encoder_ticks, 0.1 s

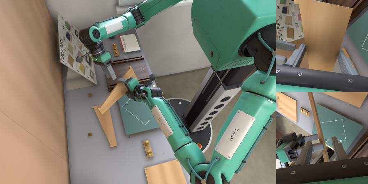R joints 39 23 -40 95 77 -100 23, 534 -63 280, -28 50 -82, 38 -72 -57, 45. L joints 47 37 -87 117 17 -36 -48, 480 -27 222, 43 -70 -57, -34 47 -82, 72. Torso joints 855. Base. Camera 577 490 1019, -17 -50 -85, -97 26 4
2493,2307,1593,3134,2927,914,2315,45,2582,2474,1055,3378,2238,1637,1505,72,855,0,0,2048

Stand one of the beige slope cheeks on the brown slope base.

2499,2300,1589,3124,2934,908,2295,45,2603,2470,1035,3380,2253,1649,1480,63,855,0,0,2048
